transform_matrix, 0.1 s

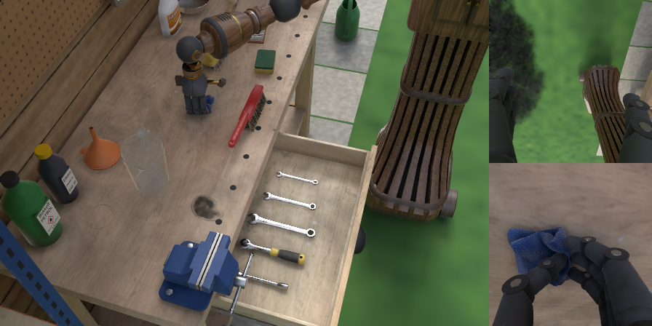R 491 -727 196, 1 0 -100, 97 25 1, 5, tips 0 -14 145, 23 2 146, 0 9 148, -23 2 146. L 435 370 454, 0 0 -100, 0 -100 0, 126, tips 0 76 145, 23 -74 147, 0 -74 147, -23 -74 147. Camera 1517 -176 1350, -58 -23 -78, -32 95 -5
right matrix: -0.248 0.969 0.006 0.491 0.969 0.248 0.005 -0.727 0.003 0.007 -1.000 0.196; gripper: 0.005; thumb: 0.000 -0.014 0.145; index: 0.023 0.002 0.146; middle: 0.000 0.009 0.148; ring: -0.023 0.002 0.146
left matrix: 1.000 -0.001 -0.001 0.435 -0.001 -1.000 0.000 0.370 -0.001 0.000 -1.000 0.454; gripper: 0.126; thumb: 0.000 0.076 0.145; index: 0.023 -0.074 0.147; middle: 0.000 -0.074 0.147; ring: -0.023 -0.074 0.147

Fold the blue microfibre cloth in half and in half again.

right matrix: -0.247 0.969 0.007 0.494 0.969 0.247 0.005 -0.727 0.003 0.008 -1.000 0.201; gripper: 0.000; thumb: 0.000 -0.007 0.142; index: 0.023 0.002 0.145; middle: 0.000 0.002 0.145; ring: -0.023 -0.001 0.145
left matrix: 1.000 -0.001 0.000 0.436 -0.001 -1.000 0.000 0.370 0.000 0.000 -1.000 0.453
